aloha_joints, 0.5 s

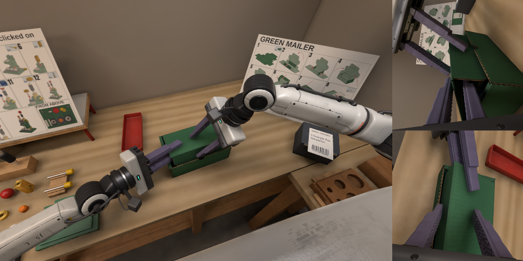R joints 49 52 -58 120 69 -70 142, 436 -115 105, 23 44 -87, 96 7 29, 58. L joints 37 42 -77 106 -117 -2 -89, 448 -53 99, 43 -89 -17, -35 1 -94, 18. Torso joints 389. Base. Head -17 51. Camera 143 -22 553, 61 -18 -77, -29 -96 0
[0.637, 0.725, -1.347, 1.850, -2.038, -0.038, -1.561, 0.14, 0.850, 0.909, -1.013, 2.102, 1.212, -1.221, 2.472, 0.45, 0.389, 0.000, 0.000, 0.000, -0.293, 0.886]

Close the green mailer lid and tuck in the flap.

[0.676, 0.819, -1.407, 1.913, -2.033, -0.090, -1.532, 0.14, 0.944, 0.812, -1.012, 1.917, 1.409, -1.388, 2.420, 0.43, 0.389, 0.000, 0.000, 0.000, -0.294, 0.886]
